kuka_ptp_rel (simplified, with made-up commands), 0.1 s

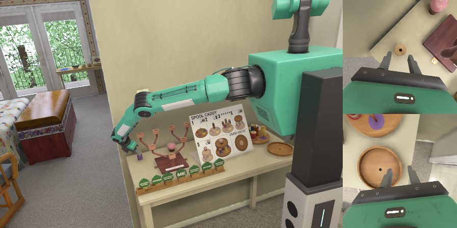R joints 1 56 -45 123 -154 62 33, 390 -267 54, 32 13 -94, 39 -92 1, 44. L joints 67 63 -121 44 -14 50 -107, 559 676 66, 34 -39 -86, -76 -65 0, 47. Torso joints 786. Base. Camera -795 675 849, 91 -16 -38, -21 -97 -9

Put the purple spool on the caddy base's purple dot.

R: PTP_REL {A1 0.03, A2 -0.03, A3 -0.01, A4 -0.05, A5 0.04, A6 0.00, A7 -0.04}
L: PTP_REL {A1 -1.00, A2 -1.10, A3 0.47, A4 -1.17, A5 0.53, A6 -0.05, A7 -0.20}
